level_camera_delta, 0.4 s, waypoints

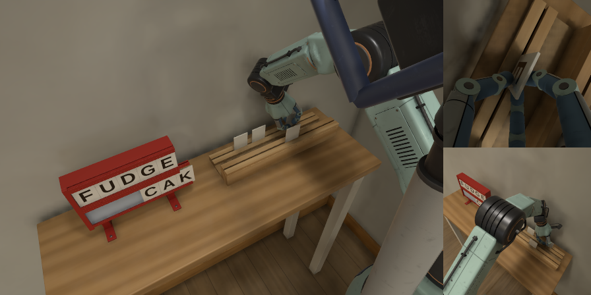R 195 719 784, 40 89 21, 47 0 -88, 12, tips 0 -14 147, 12 7 147, -12 7 147. Base. Camera 765, -3 73 68, 100 5 0

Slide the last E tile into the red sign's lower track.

R501503501500500500488t500503500i493496499m504498499 B500500500
